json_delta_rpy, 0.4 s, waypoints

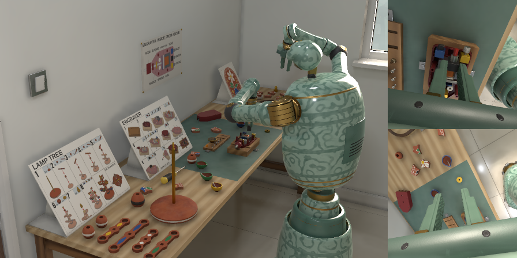R 456 -334 379, 20 -17 -97, -98 1 -20, 29. L 493 -87 113, 0 -1 -100, -96 -26 0, 17. Base. Camera -973 1906 1079, 63 -68 -38, -73 -68 1

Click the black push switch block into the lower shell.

{"right": {"position": {"x": -0.1, "y": 0.3, "z": 0.1}}, "left": {"position": {"x": -0.1, "y": 0.2, "z": -21.6}, "rotation": {"roll": 0.2, "pitch": -0.1, "yaw": 0.4}, "grip": 0.14}, "base": {"forward": 0.0, "left": -0.2, "turn_left": 0.0}}
